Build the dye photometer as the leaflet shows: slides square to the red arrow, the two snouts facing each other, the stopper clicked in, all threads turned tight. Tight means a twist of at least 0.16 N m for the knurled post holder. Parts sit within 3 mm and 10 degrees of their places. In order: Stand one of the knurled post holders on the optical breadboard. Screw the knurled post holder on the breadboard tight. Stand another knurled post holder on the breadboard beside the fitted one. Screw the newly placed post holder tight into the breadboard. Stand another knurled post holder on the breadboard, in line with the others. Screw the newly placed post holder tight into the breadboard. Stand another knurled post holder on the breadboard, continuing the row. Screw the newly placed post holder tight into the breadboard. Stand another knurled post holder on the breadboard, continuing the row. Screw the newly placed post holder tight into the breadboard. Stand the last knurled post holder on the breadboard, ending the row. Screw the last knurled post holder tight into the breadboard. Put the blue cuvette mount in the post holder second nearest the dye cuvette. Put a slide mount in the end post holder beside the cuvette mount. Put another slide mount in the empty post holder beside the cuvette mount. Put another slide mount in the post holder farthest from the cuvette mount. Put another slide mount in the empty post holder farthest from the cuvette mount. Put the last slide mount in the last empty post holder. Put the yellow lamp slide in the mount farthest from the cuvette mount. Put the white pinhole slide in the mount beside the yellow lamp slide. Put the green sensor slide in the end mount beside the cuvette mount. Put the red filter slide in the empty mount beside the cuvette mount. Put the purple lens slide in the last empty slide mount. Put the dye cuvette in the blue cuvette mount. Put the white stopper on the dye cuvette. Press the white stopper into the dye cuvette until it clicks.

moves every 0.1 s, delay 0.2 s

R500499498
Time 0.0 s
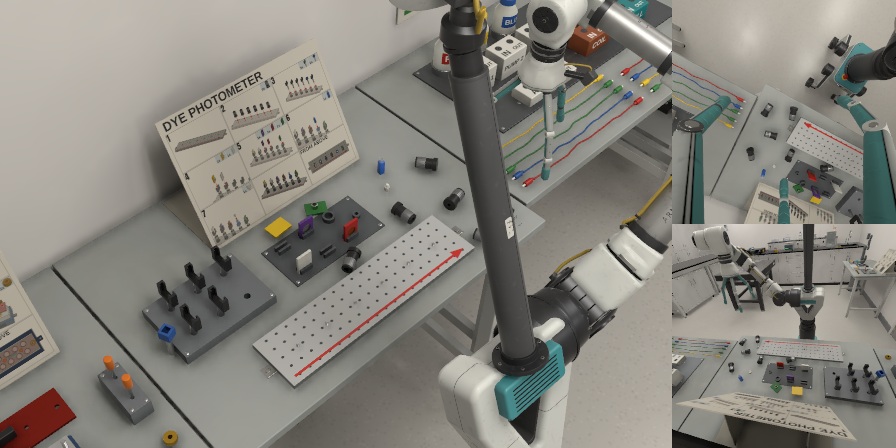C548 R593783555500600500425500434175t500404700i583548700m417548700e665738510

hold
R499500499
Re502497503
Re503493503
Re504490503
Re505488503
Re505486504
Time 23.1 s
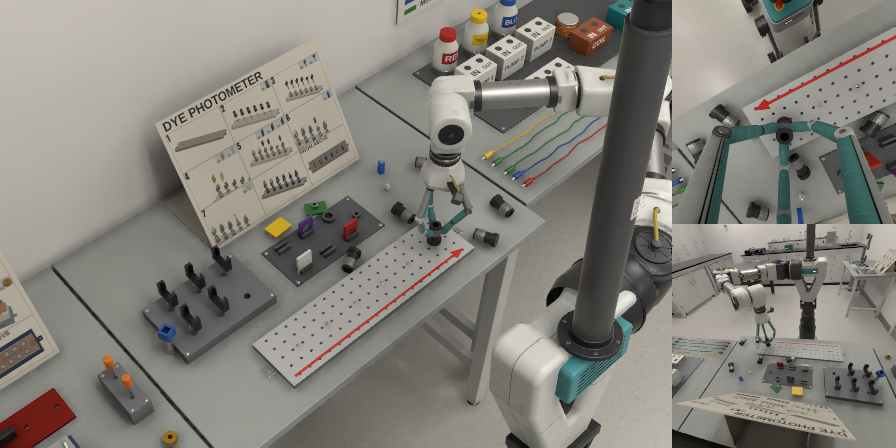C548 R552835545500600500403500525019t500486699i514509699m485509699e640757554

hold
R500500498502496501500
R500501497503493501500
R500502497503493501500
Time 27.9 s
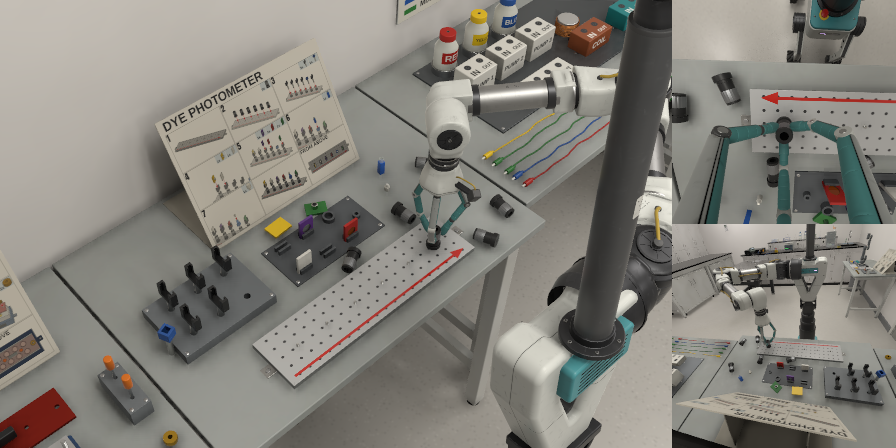C548 R552838545500600500403500476019t500485699i514508699m486508699e639756554

R499499499500499500500t499510497i489496496m513491495
R499499499500498500500t500503499i496499499m504497499
R499499499500495500500t500499500i501500500m499500500
R499499499500489500500t500499500i501501500m499501500
R499499499500471500500t500499500i501501500m499501500
R499499499500451500500t500498500i502502500m498502500
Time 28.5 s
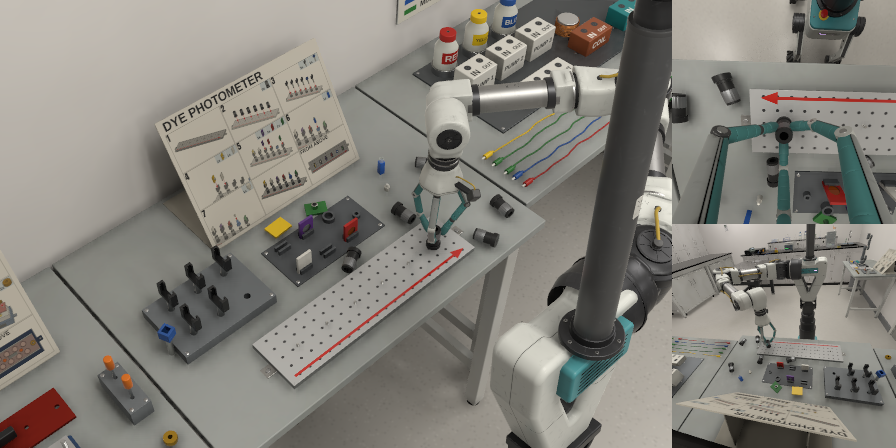C548 R551838545500600500404500474022t500483699i515508699m484508699e639756554

R500499499500435501500t500495500i504502500m496502500
R500499499500428501500t500495500m497502500e504503500
R500499498500425501500
R500498498500424500500m499501500
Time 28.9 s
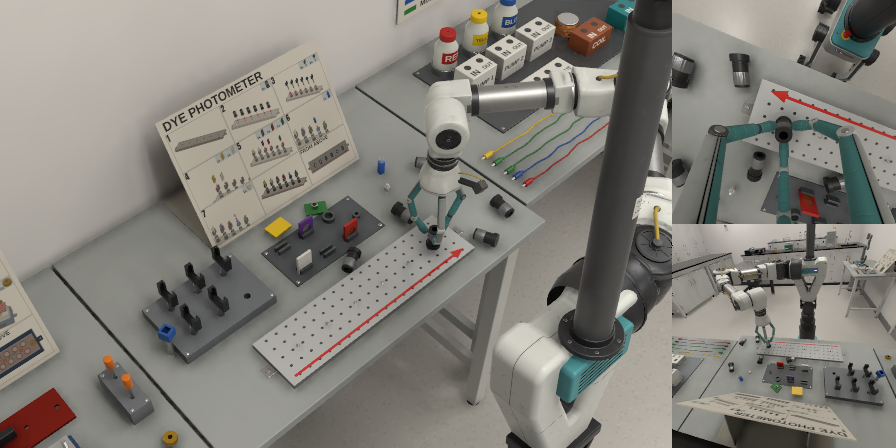C548 R551838545500600499429500430030t500479699i518510699m481511699e639757554

R500498498500423500500i501501500e501500500
R500498498500423500500
R500499499500423500500
R500499499500424500500
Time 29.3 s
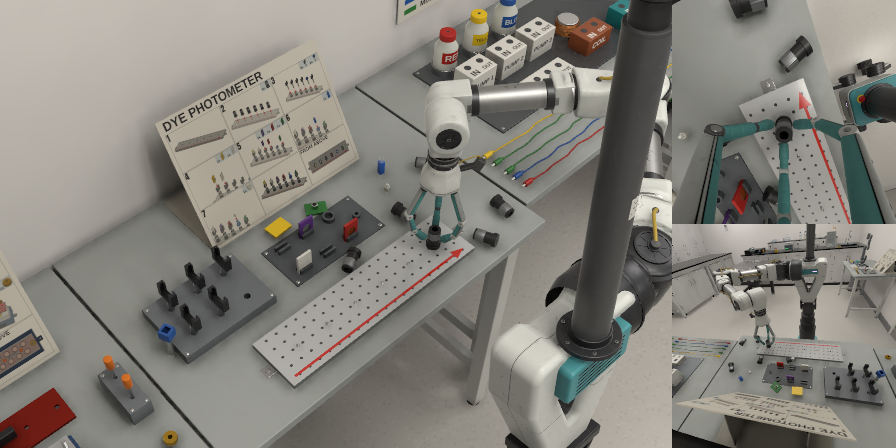C548 R551838545500600499503499400034t500476699i520511699m480512699e639757555

R500499499500424501500e502501499
R500499499500424501500
R500499499500423501500
R500499498500423500500
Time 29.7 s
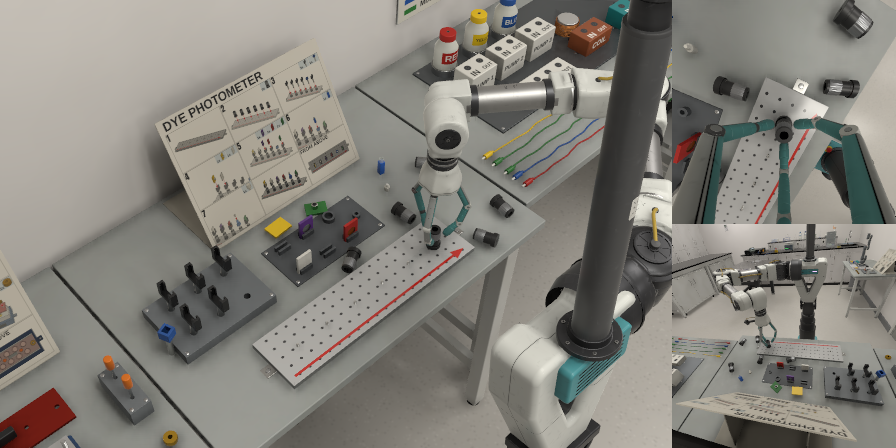C548 R551838545500600499576499435034t500476699i520512699m480512699e639758554

R499499499500423500500e502501500
R500499498500424500500
R500499498500424500500
R500499498500424500500
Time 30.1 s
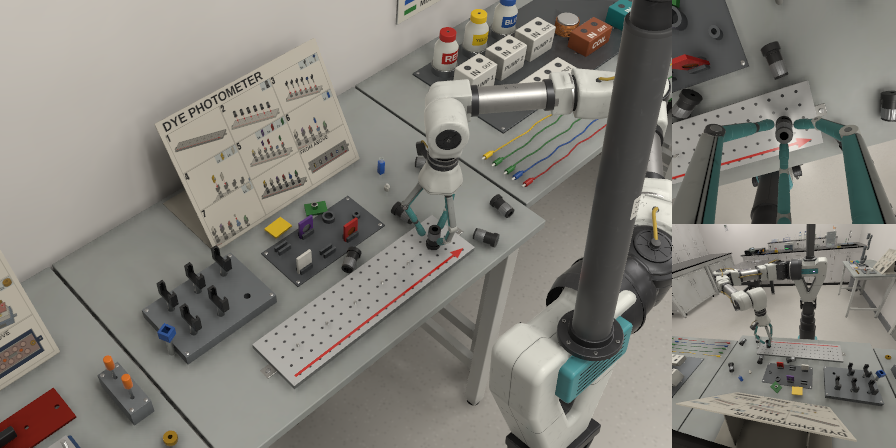C548 R551838545500600500599500512034t500476699i520512699m480512699e639758555

R500499499500423500500e503502500
R500499499499423500500
R500498499499423500500
R500498499499424500500e503499499
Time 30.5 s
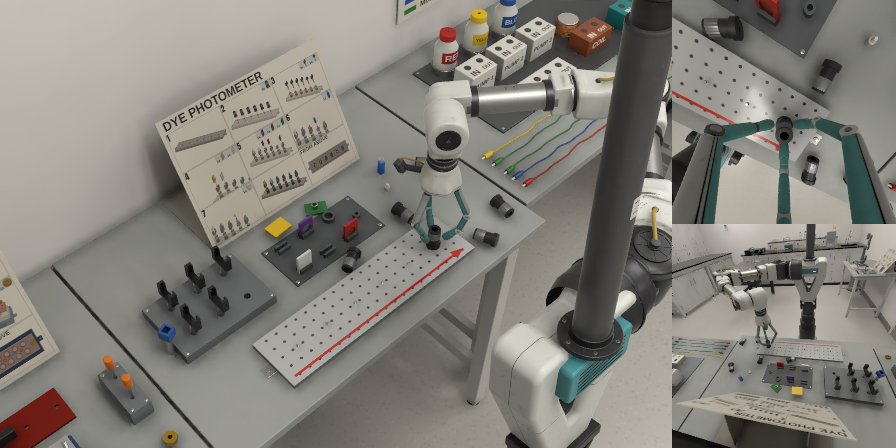C548 R551838545500600500558499582034t500476699i520512699m480512699e639758555

R500498498500424501500
R500499498500424501500
R500500498500423500500
R500499499500423500500
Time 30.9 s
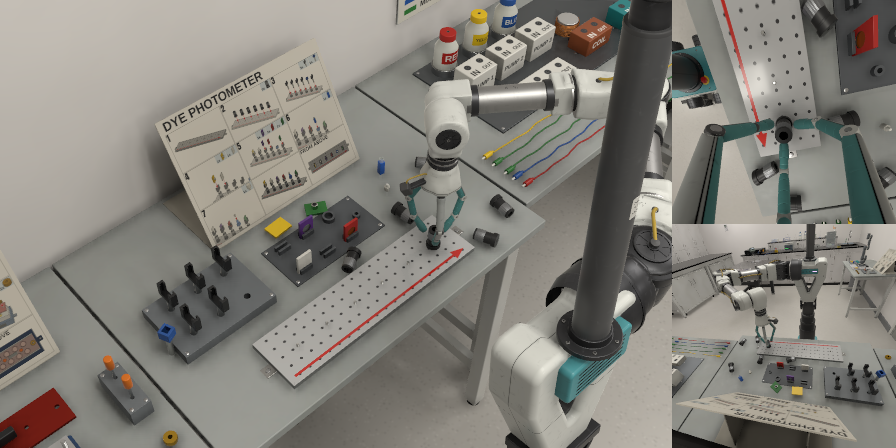C548 R551838545500600500479500598034t500476699i520512699m480512699e639758554

R499498499500423500500e501501500
R500498499500427500500
R500499499500447500500
R500499499500469500500
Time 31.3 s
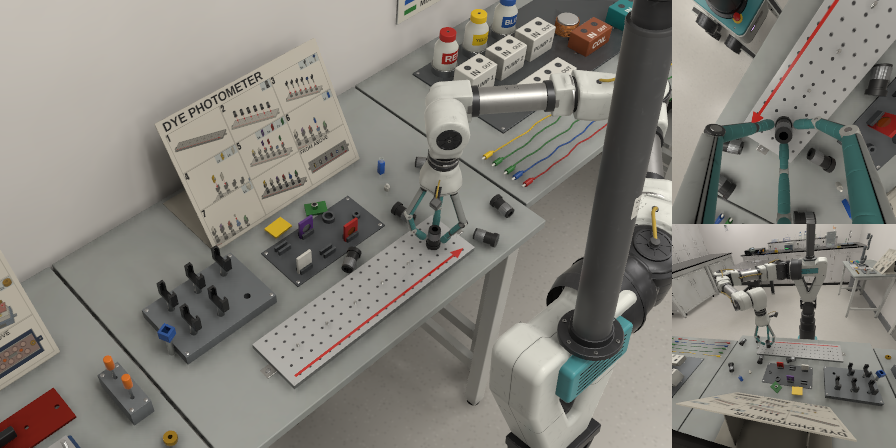C548 R551838545500600500413500550034t500476699i520512699m480512699e639759554

hold
hold
hold
hold
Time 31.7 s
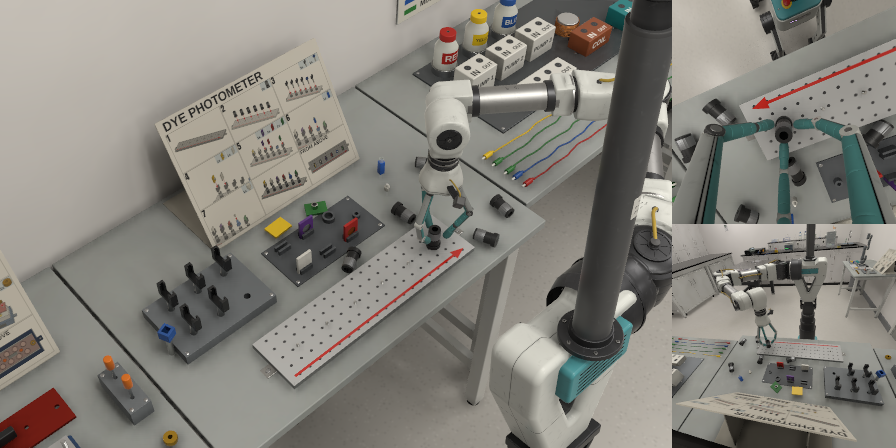C548 R551838545500600500401500516034t500476699i520512699m480512699e640759554

Rt500503500i499499500m502499500
R500499498500501500500t500505500i497498500m504498500
R500499498500502500500
Rt500505500i497498500m503498500
R500498499500503500500t500505500i497498500m503498500
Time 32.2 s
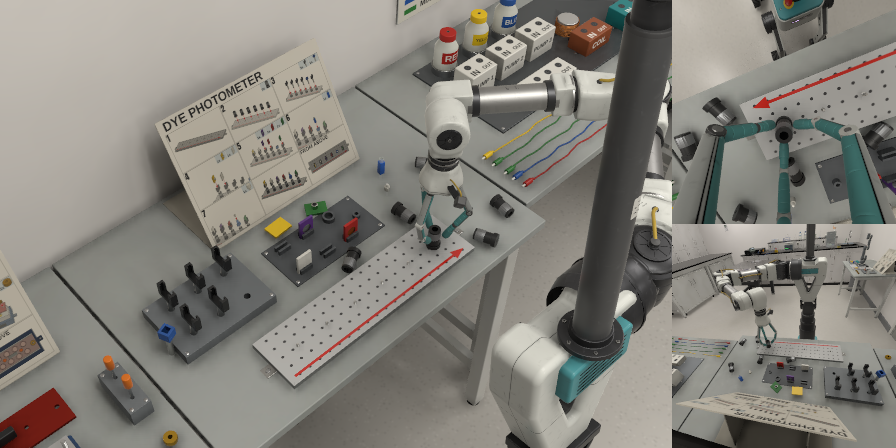C548 R551838545500600500401500516028t500480699i519510699m482510699e640759554

R499498499500507500500t500505500m503498500
R499498499500526500500t500499500i497499501m499500500
R499499498500547500500i497499500e501499500
R499499498501564500500i496498500
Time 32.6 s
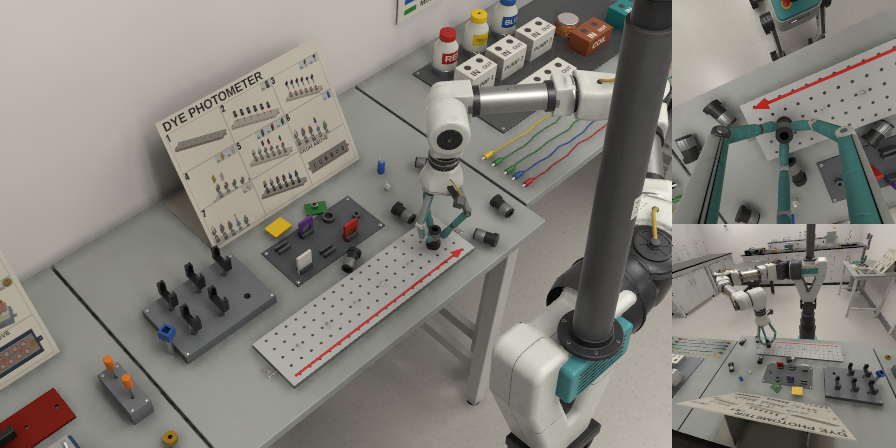C548 R551838545500600500402500521022t500483700i516509699m485509699e640759554

R500499498501573499500t500507498i495498498m506497498
R500498499501576500500t500512497i489495496m513493496e502499499
R500499499500577500500t500516495i483491493m518489494
R500499499500577500500t500510497i488494495m511491496
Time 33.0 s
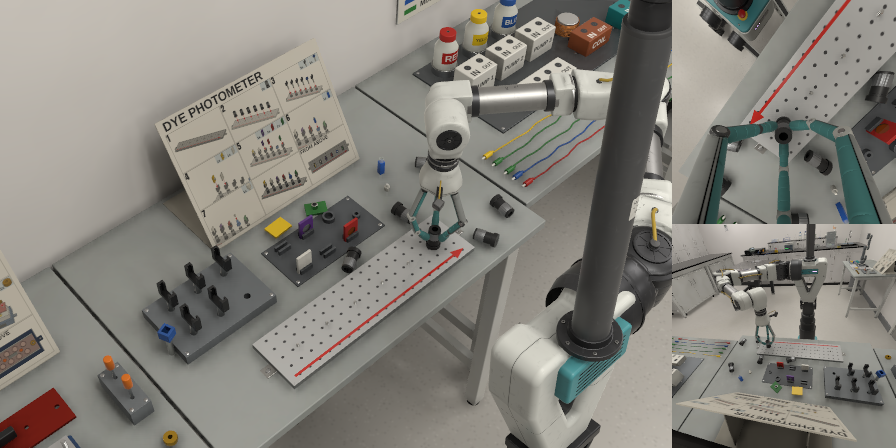C548 R551838545500600500436500576021t500484699i514507699m485510699e639759555

R500499499500577500500m509490496e502499500
R500498499500577500500
R500498499501577500500
R500498498501577500500
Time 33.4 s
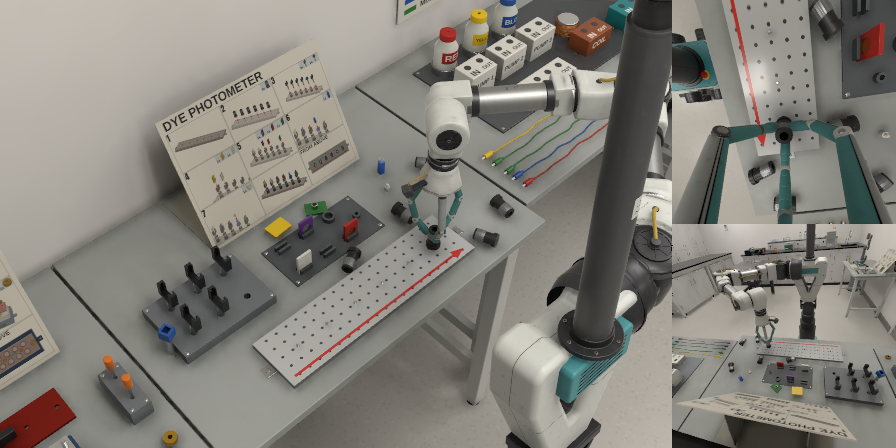C548 R551838545500600500514500599020t500484699i514507699m486510699e639758555

R500498498501577500500e501499499
R500498498500577500500
R500498498500577500500
R500499498500577500500e501498499
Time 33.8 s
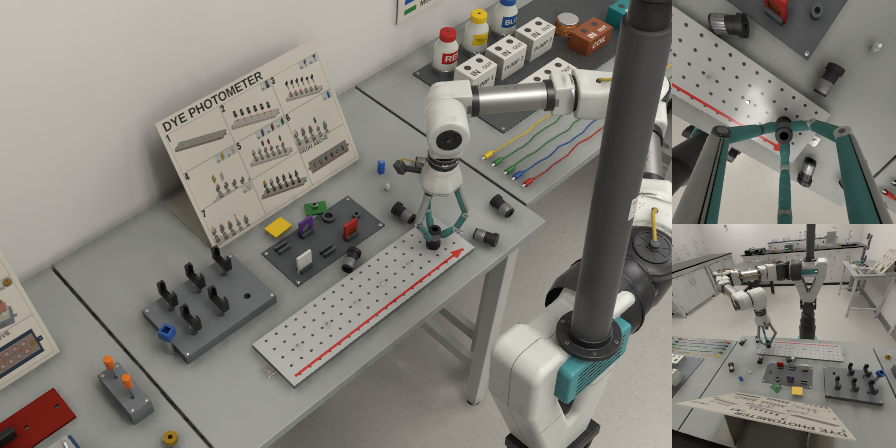C548 R551838545500600500583500556020t500484699i514507699m486510699e639758554

R500498498500577499500t500511497i487494496m510489496
R500498498500577499500t500510497i488494496m509489496
R500498498500577500500
R500498498501577500500t500511496i487494495e502500500
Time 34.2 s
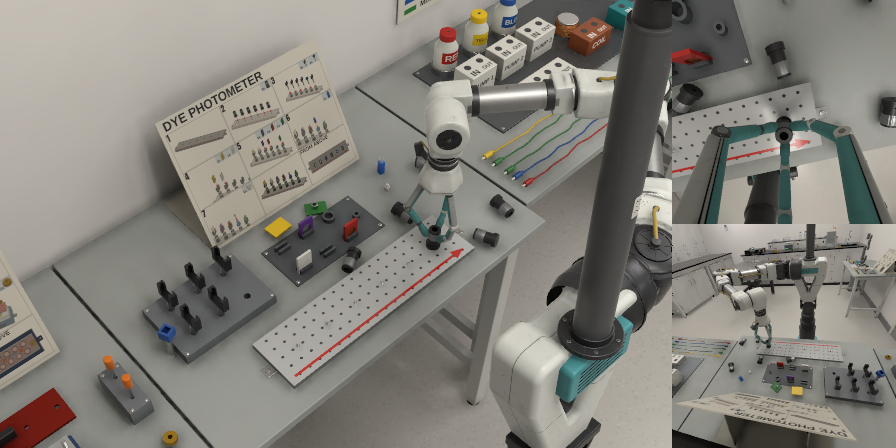C548 R551838545500600500597500477020t500484699i514507699m486510699e639758554

R500498498501577500500t500512496i485493495m511488495
R499498498500577499500t500511497i487494496m510489496
R499498498500577500500t500510497i489495496m509490496e502499500
R499498498500577500500t500512496i487493495m511489495
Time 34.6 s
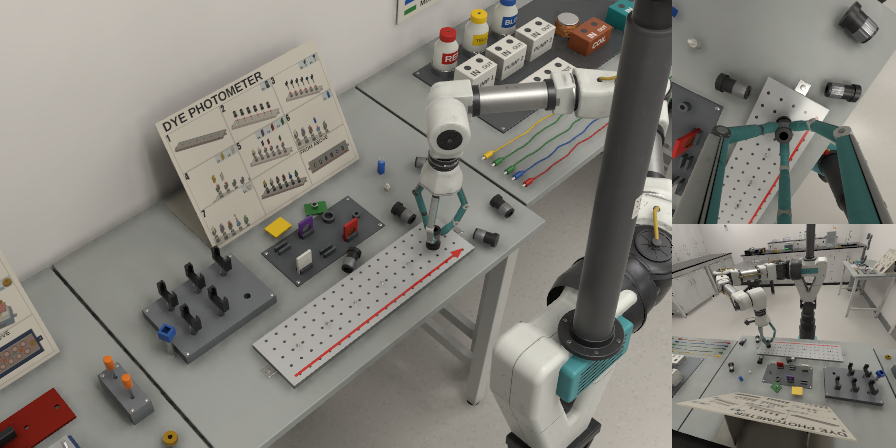C548 R551838545500600500548500412019t500484699i514507699m486509699e639758554

R499498499501577500500t500514495i485492494m513488494
R499498499500577500500t500515495i483492494m514487494e501498499
R499498499500577499500i483492493
R499498499500577500500
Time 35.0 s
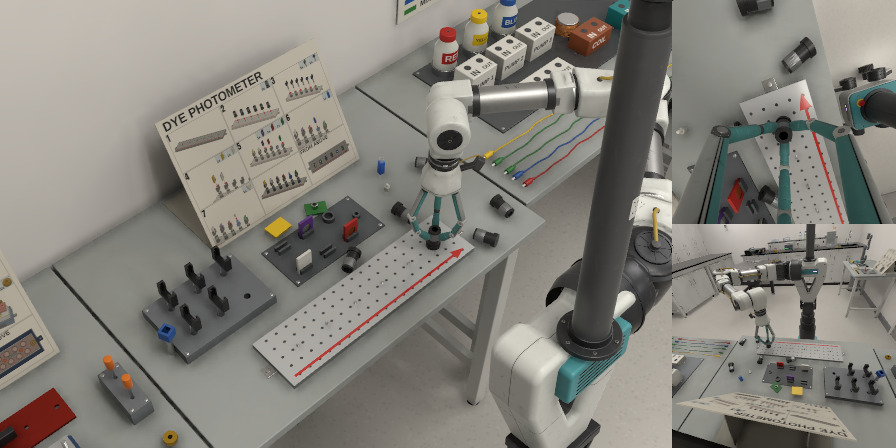C548 R551838545500600500467500406019t500484699i514507699m486509699e639757554

R499498499500573500500
R500498499500554500500
hold
hold
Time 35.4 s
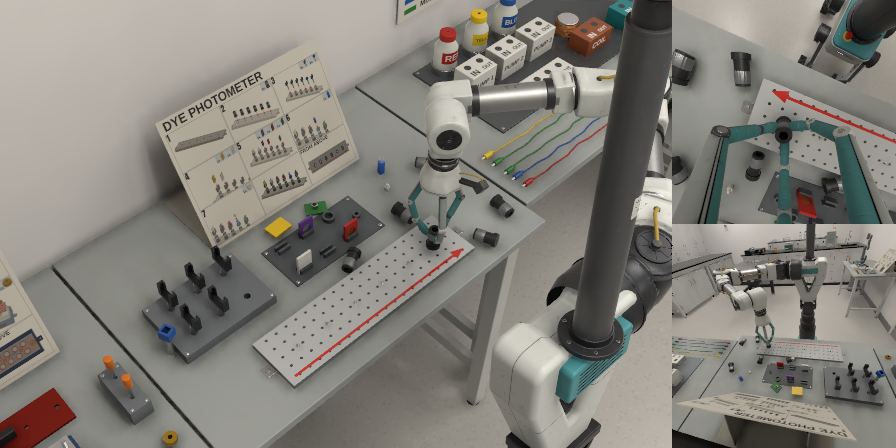C548 R551838545500600500409500459019t500484699i514507699m486509699e639757554

Rt501510497i489494496m508490496
Rt501510497
Rt501511497
Rt501511497
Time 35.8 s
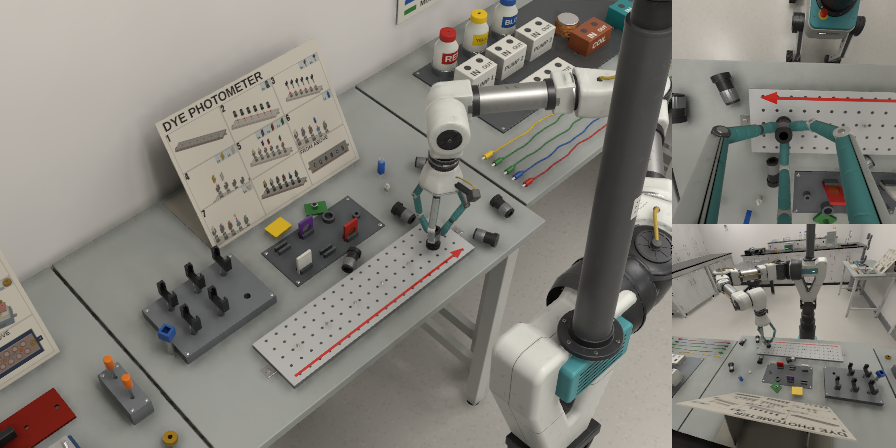C548 R551838545500600500403500476020t500484699i514507699m486509699e639757554

hold
hold
R499497499
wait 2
Rt500506498i494497498m504495498
R500497499501498500500t500501500i500501500m500501500
R500497499501496500500t500499500i501501500m499501500
R500498499500490500500t500499500i501501500m498501500
R500499499500471500500t500498500i501501500m498501500e501497499
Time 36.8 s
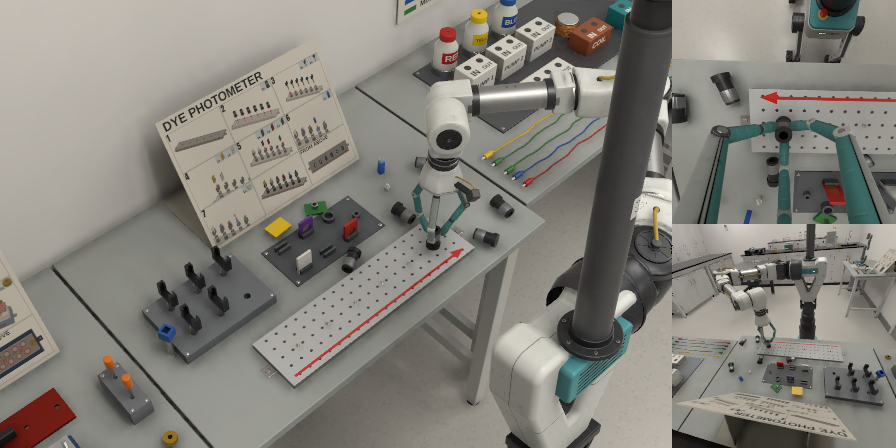C548 R551838545500600500403500475022t500483700i515508700m485510699e639757554

R500499499500451500500t500497500i502501500m497501500
R500499499500435500500t500495500i504502500m496502500
R500499498500428500500m497501500
R500499499500425500500i502502500
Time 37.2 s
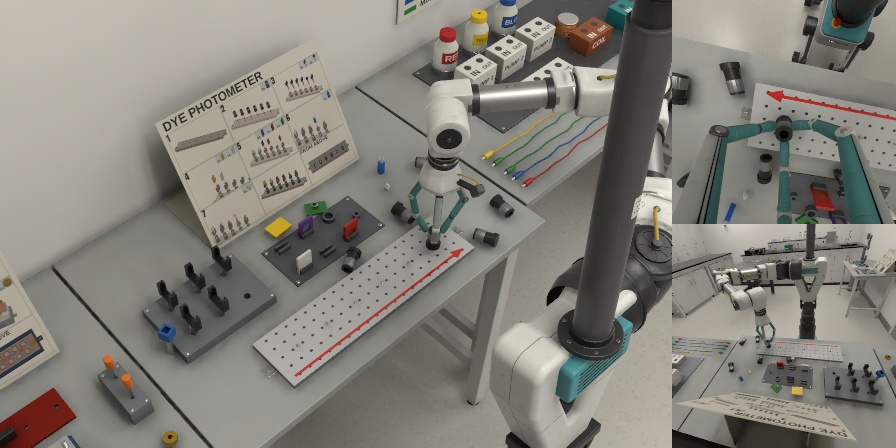C548 R551838545500600500417500445028t500480700i517509700m483511699e639756554

R500499499500424500500e501501500
R500499498500424500500
R500499498500423500500
R499498498500423500500
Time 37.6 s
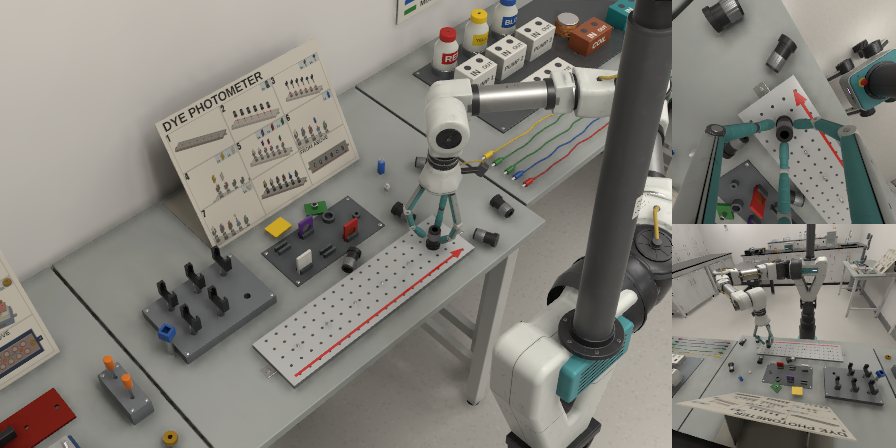C548 R551838545500600500482500402034t500477700i520511700m480512699e639757554

R500498499500423500500
R500498499500424501500e502500499
R500499499500424500500
R500499498500424500500
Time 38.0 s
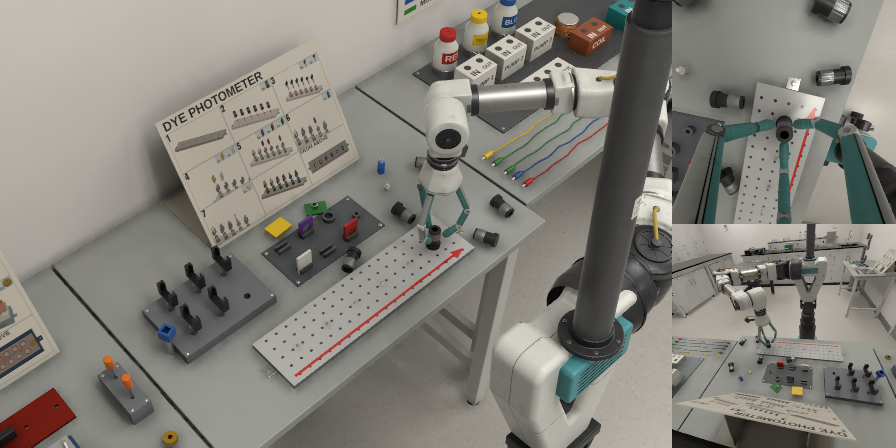C548 R551838545500600500561500421034t500477700i520512700m480512699e639758554

R500499498500423500500
R500499498500423500500
R500499499499424500500e503501500
R500498499499424500500
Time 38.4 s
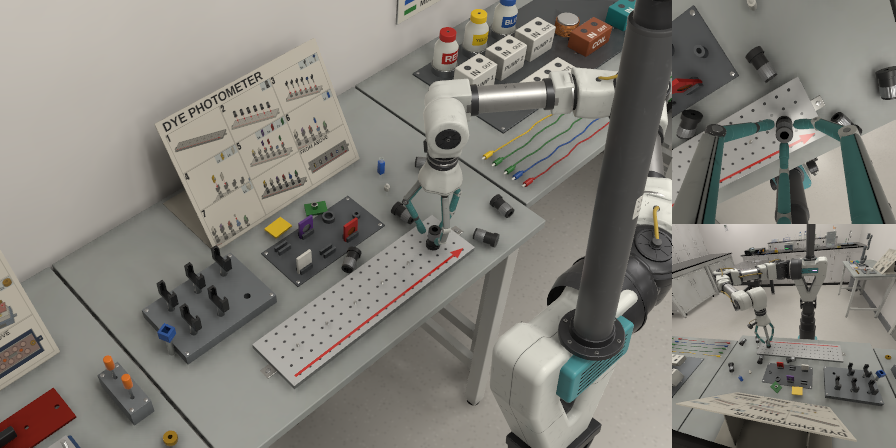C548 R551838545500600500600500492034t500477700i520512700m480512699e639758554

R500499499500424500500
R500499498500423501500
R500499498500423501500e503500499
R500498498499423500500
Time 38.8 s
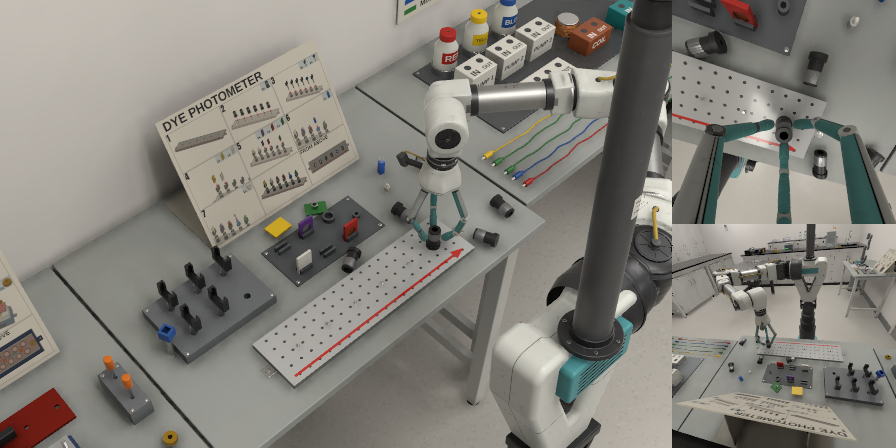C548 R551838545500600500574500568034t500477700i520512700m480512699e639758554

R500498499500424500500
R500499499500424500500
R500499499500424500500
R500499499500423500500e502501500
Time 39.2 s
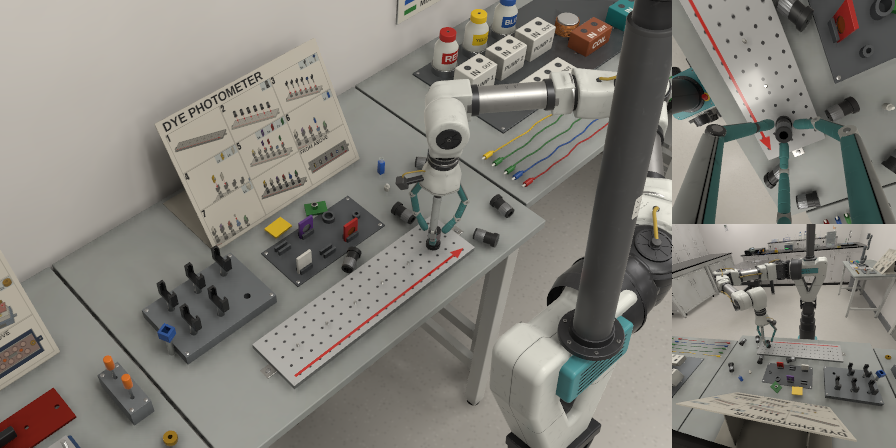C548 R551838545500600500499500600034t500477700i520512700m480512699e639758554

R500499498500423500500
R500499498500423500500
R500498499500428500500
R500498499500447500500
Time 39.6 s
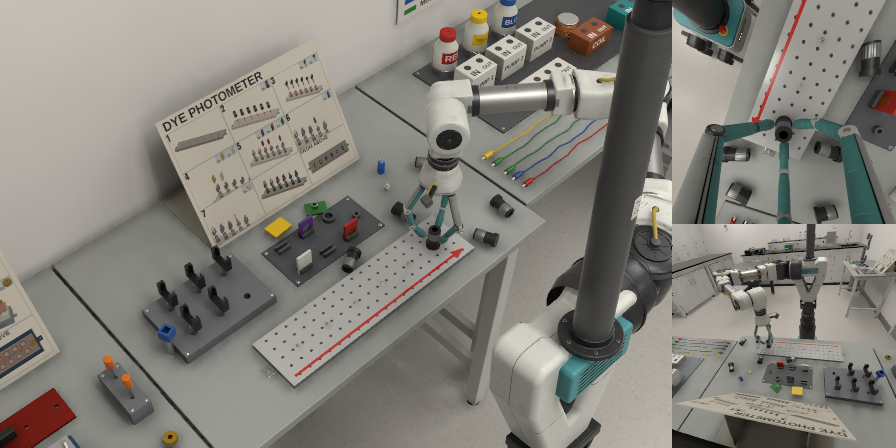C548 R551838545500600500426500567034t500477700i520512700m480512699e639759554

R499499499500469500500
hold
hold
hold
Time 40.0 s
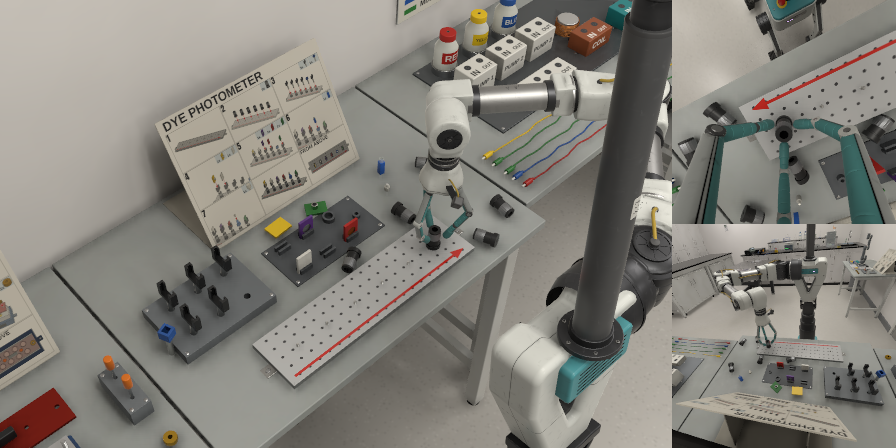C548 R551838545500600500402500518034t500477700i520512700m480512699e640760554

hold
Rt500504500i497498500m502499501
R500499498500501500500t500506500i495497500m504498501
Rt500506500m504497500
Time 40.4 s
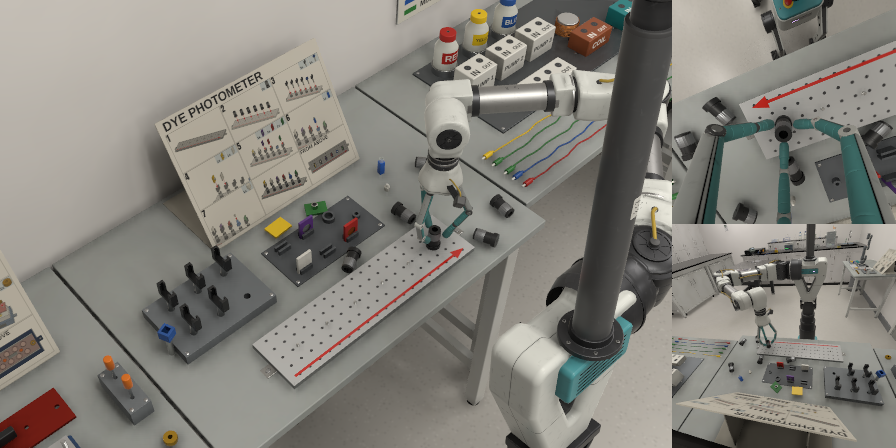C548 R551838545500600500401500516032t500478700i519511700m481512699e639760554

R500499498500502500500t500506500i495497500m505497500
R500498499500503500500t500501500i495497500m505497500
R500498499500508500500i499499500m505497500e502497499
R500499499500526500500t500506498i495497498m505497498
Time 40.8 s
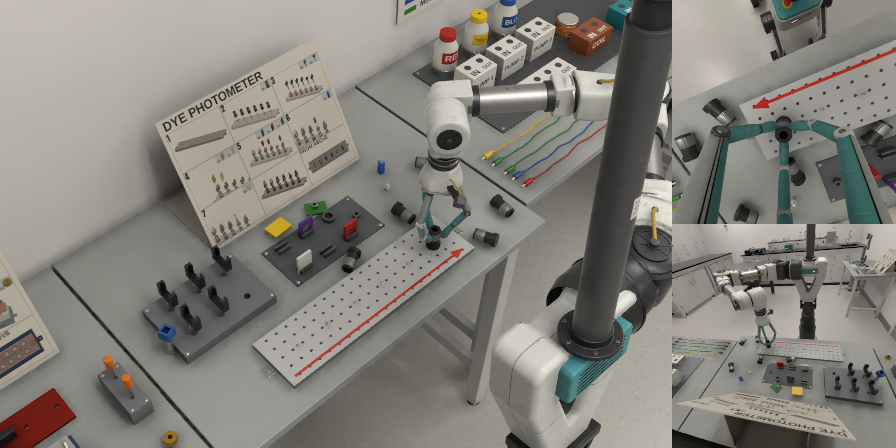C548 R551838545500600500401500517022t500482700i515508700m485509700e639760554

R500499499500547500500t500513496i488494495m510494495
R500499498500564500500t500514495i485493494m512492494
R500499499500573500500t500512497e501500500
R500498499500576499500t500511497i486495495m511490495
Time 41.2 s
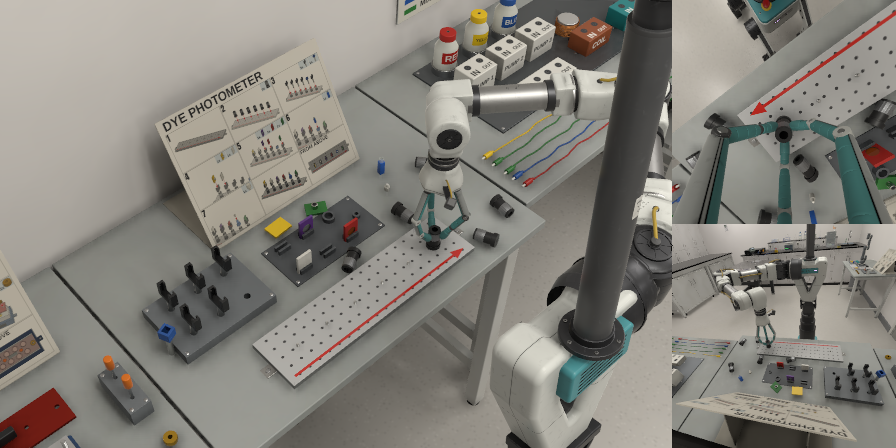C548 R551838545500600500416500554019t500484699i515507700m487509700e640759554

R500498499500577499500
R499498499501577499500i485495495e501498500
R500498499501577500500
R500498499501577500500
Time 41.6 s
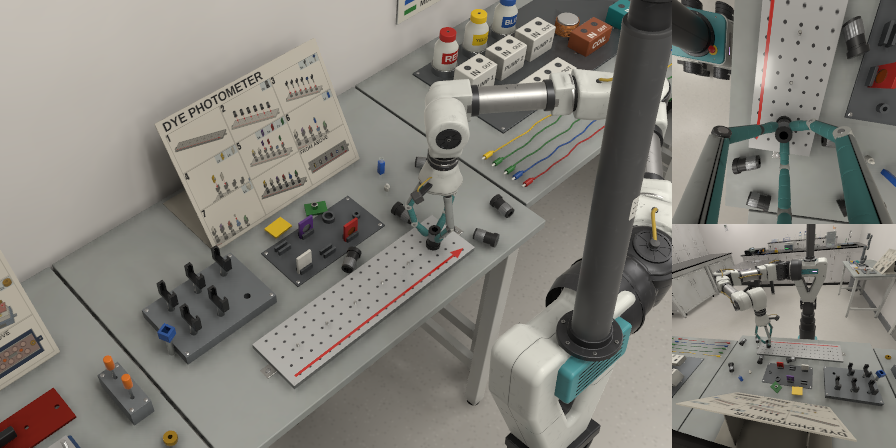C548 R551838545500600500483501598019t500484700i514507699m487509700e639759555

R500498499501577500500e501498499
R500498499500577500500
R500498498500577500500
R500498498500577500500
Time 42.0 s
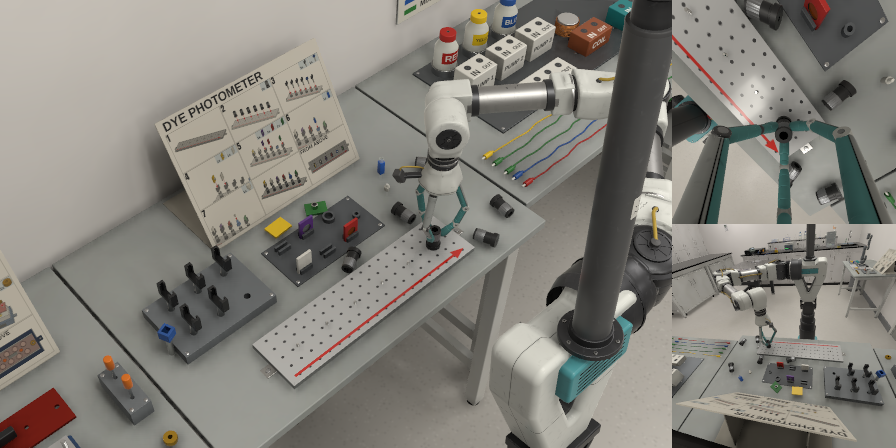C548 R551838545500600500561500579019t500484700i514508699m486509700e639758554

R500498498501577500500e501499500
R500498498501577499500
R500498498501577499500
R500498498500577500500e501498499
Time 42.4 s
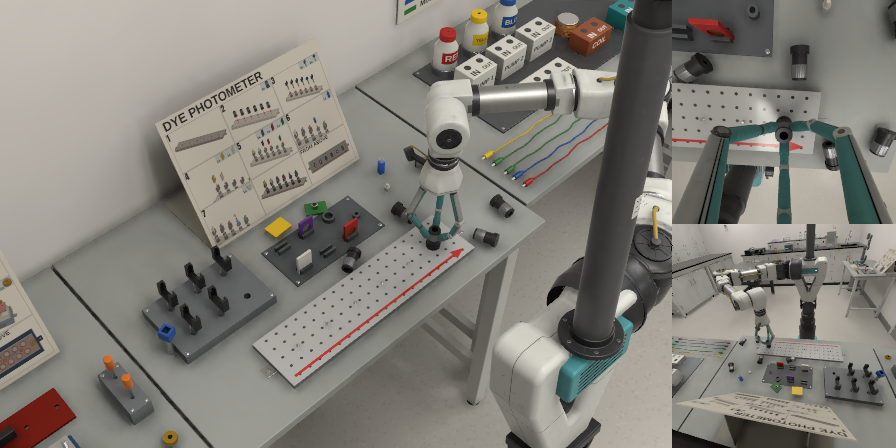C548 R551838545500600500600500507019t500484700i514508699m486509700e639758554

R500498498500577500500
R500498498500577500500
R499498498500576500500
R499498498500576500500i485495495m513489495e502500500
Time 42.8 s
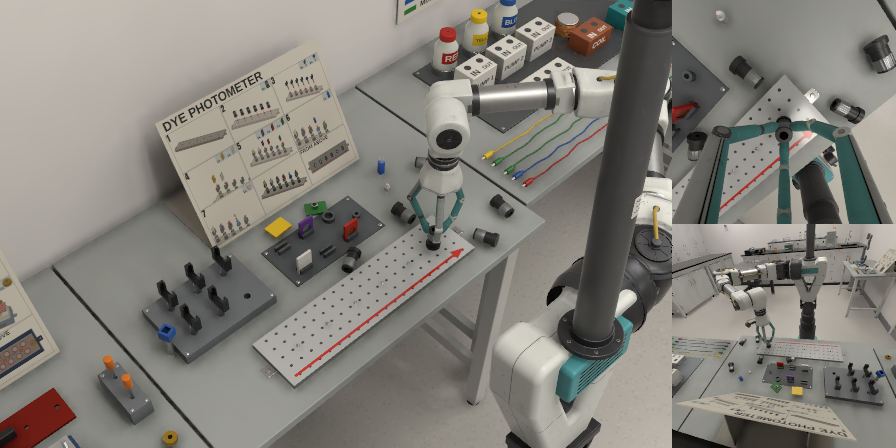C548 R551838545500600500572500431019t500484700i514508700m486509700e639757554

R499498498500577500500t500512496i483494494m515488494
R499498498500577499500t500514496i481493493m516487493
R499498499500577499500t500514495i480492492m517487492e501499500
R499498499500577499500
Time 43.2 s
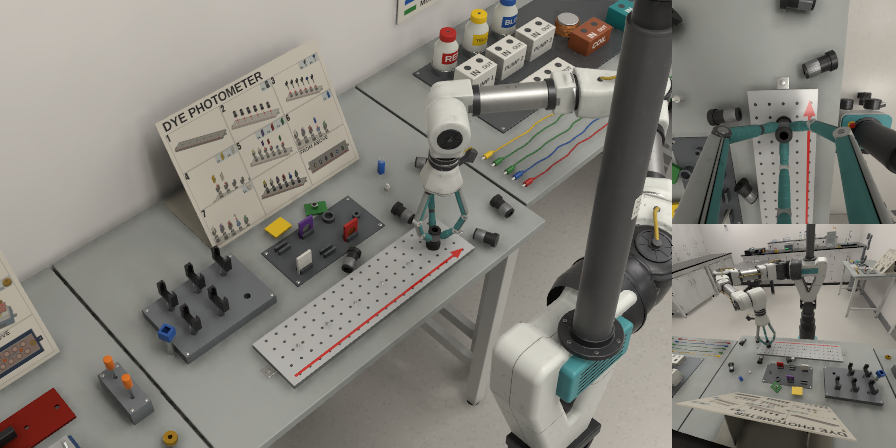C548 R552838545500600500498500400019t500484700i514508699m486508700e640758554

R499498499501577500500
R499498499501577500500e502497499
R499498499501573500500
R499497499500554500500
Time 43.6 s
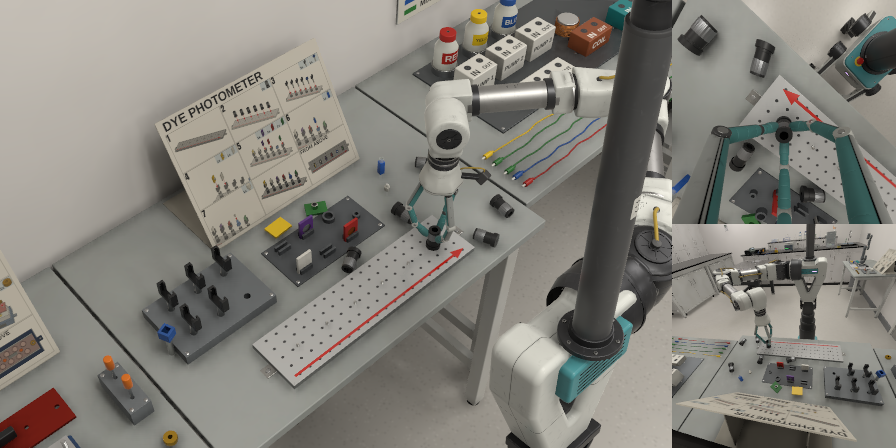C548 R551838545500600500424500434019t500485699i514508699m486508699e639757554

hold
R499497500500513500500
hold
hold
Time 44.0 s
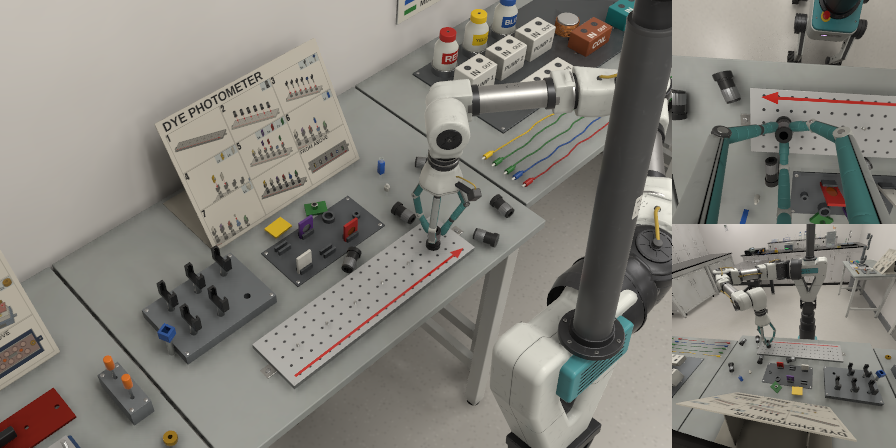C548 R551838545500600499403500475019t500484699i514508699m486508699e639756554

Ri480493493
Rt500511497i485495495m513490495
R499498499501499500500t500504499i495498498m504497498
R499498499501498500500t500499500i501500500m499500500
R499498499501495500500t500499500i501501500m499501500
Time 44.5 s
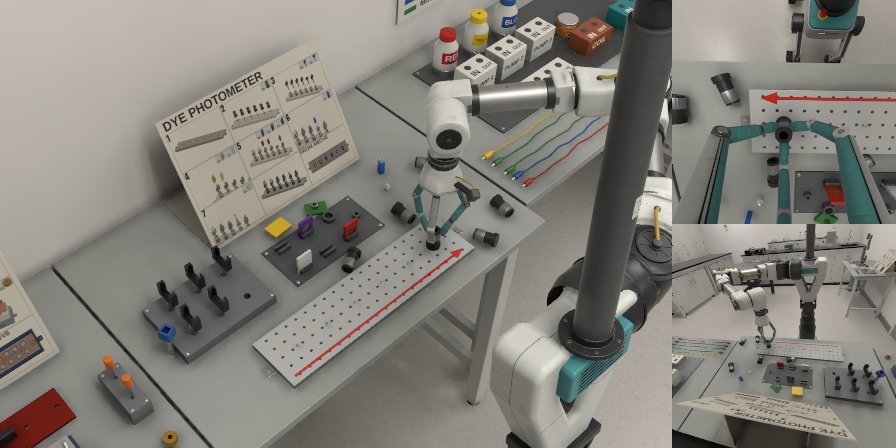C548 R551838545500600500403500477020t500484700i514508699m486508700e639756554

R500498499500489500500t500499500i501501500m498501500
R500498499500471500500t500499500i501501500m498501500
R500499499500451500500t500495500i504503500m495503500
R500499499500435500500t500494499i504503500e503502500
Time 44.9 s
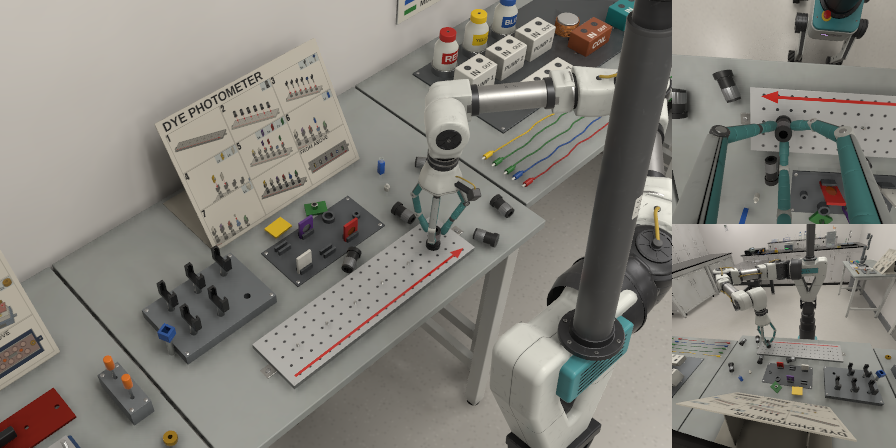C548 R551838545500600500406500466025t500481700i516509700m484510700e639756554

R500499499500427500500t500496500
R500498499500424500500m499500500
R500498499500423500500t500501500e502502500
R500499499500423500500
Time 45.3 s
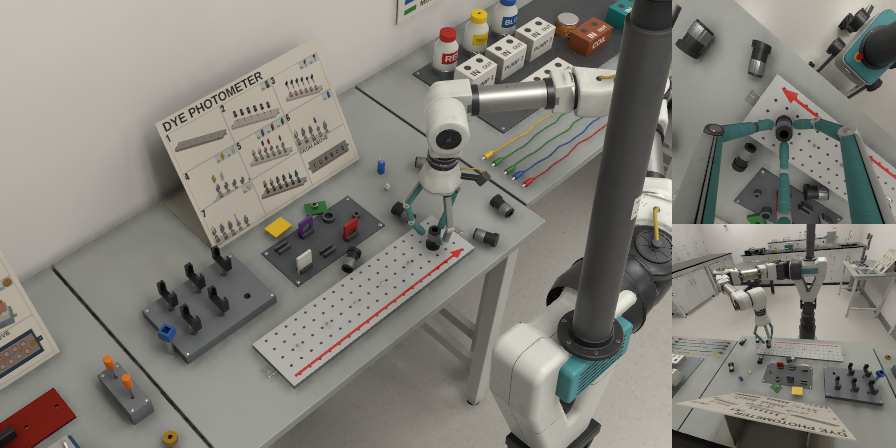C548 R551838545500600500453500412035t500476700i520512700m480512700e639757554

R500499499500424500500
R500499498500424500500e502502499
R500499498500424500500
R500498498500423500500
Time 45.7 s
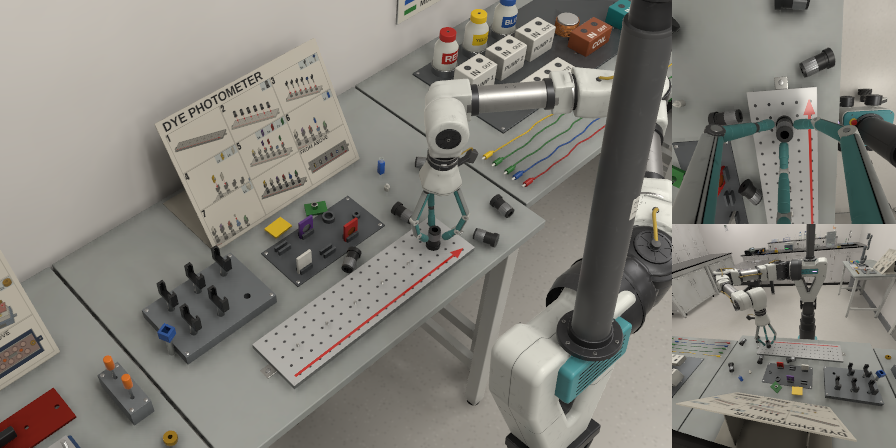C548 R551838545500600500534500406034t500476699i520512700m480512700e639758555

R500499498499427500500e502501500
R500499499499446500500
hold
R500499499500487500500
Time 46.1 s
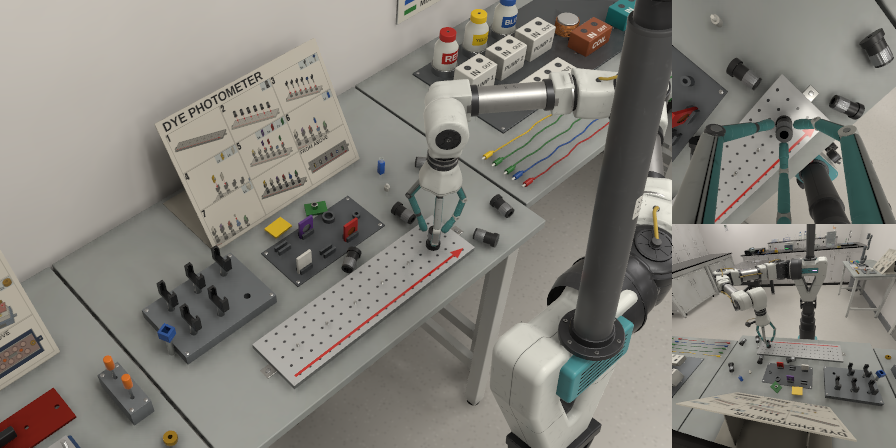C548 R551838545500600500590499457034t500476699i520512700m480512700e639758554

hold
hold
hold
Rt500503500i497498500m503499500
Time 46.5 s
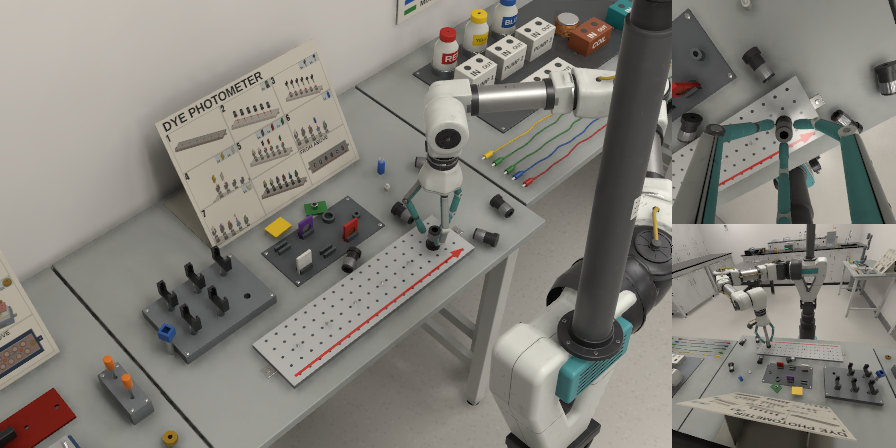C548 R551838545501600500595499467034t500476699i520512700m480512700e639758555

R500498498500501500500t500505500i495497500m505497500
Rt500505500
R500498498500502500500t500505500i495497500m505497500
R500499499501503500500t500505500i495497500m505497500
R500499499501507500500t500501500i499499500m505497500
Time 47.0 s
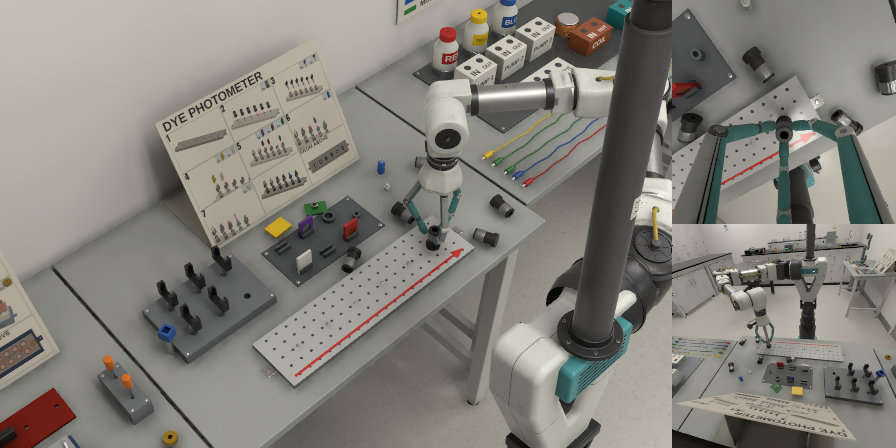C548 R551838545501600499594499467024t500482699i516509700m484509700e639758554

R500499499501523500500t500509497i488493495m511494495
R500499499500541500500t500518493i477487489m522487489
R500499499500555500500t500518493i476487489m522486489e503498499
R500498499500561500500i476490490
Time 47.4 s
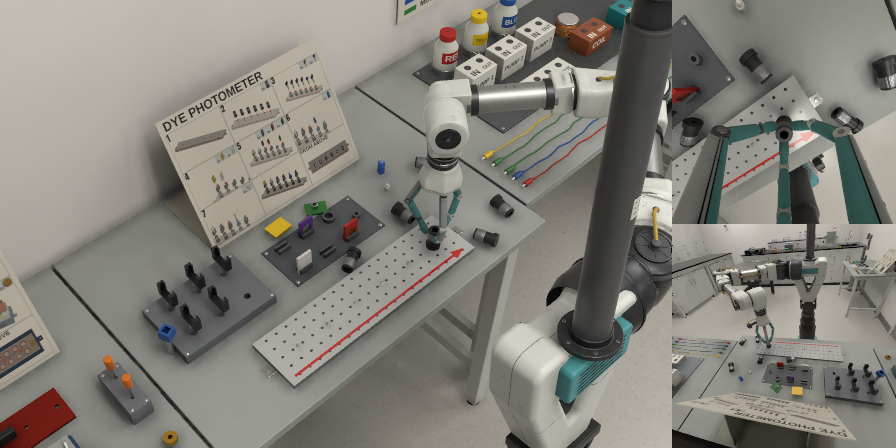C548 R551838545500600500589500454020t500484699i514507700m486509700e639758554

R500498498501564500500m521484490
R499498498501565500500i475490490m522484490
R499498498500565500500t500517494i474490489m523483489
R499498498500565500500i473490489e502500500
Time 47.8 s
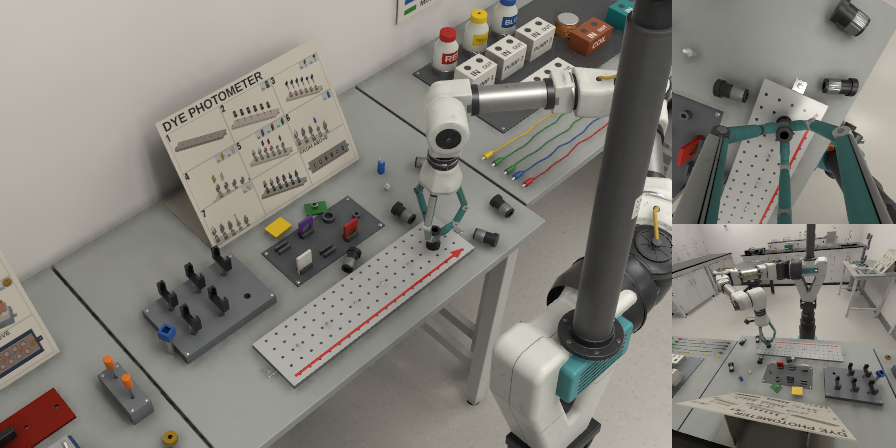C548 R551838545500600500543500410018t500485699i514506699m487509699e639757554

R499498498500565500500t500519493i471489488m524482488
R499498498500562500500t500522492i468488486m527480486
R499498498500546500500t500523491i467487485m529479485
R499498499500527500500
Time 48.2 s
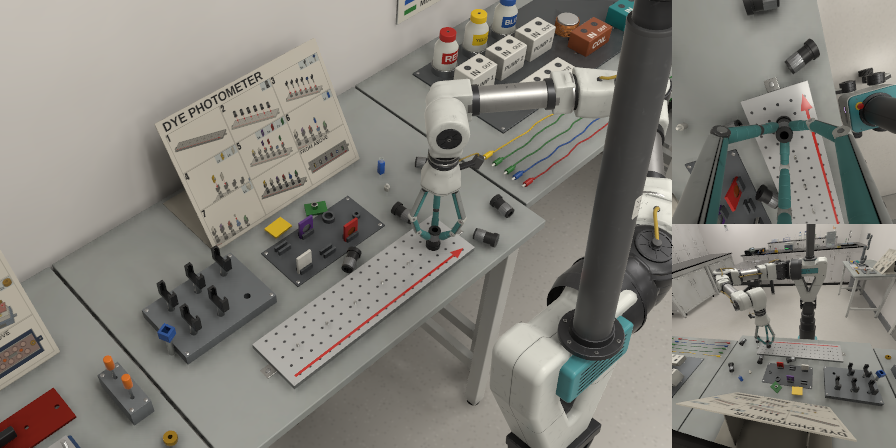C548 R551838545500600500474500403018t500485699i514506699m487509699e639757554

Ri466488485
Ri466489485m528478485
hold
Ri465490485m527477485
